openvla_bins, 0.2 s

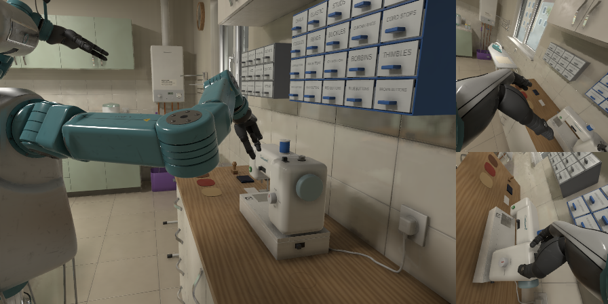R 77 -4 881, 36 91 19, 34 -32 89, 31, tips 15 15 124, 15 78 125, 7 44 74. L -419 -321 998, 88 47 4, -2 13 -99, 96, tips 15 12 123, 21 -106 124, 4 -106 125. Camera 503, 0 -98 -21

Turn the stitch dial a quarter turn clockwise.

123 136 129 116 119 104 82 128 128 128 128 128 128 128 128 128 128 128 128 128 128 128 255 128 128 128 128 128 128 128 128 128
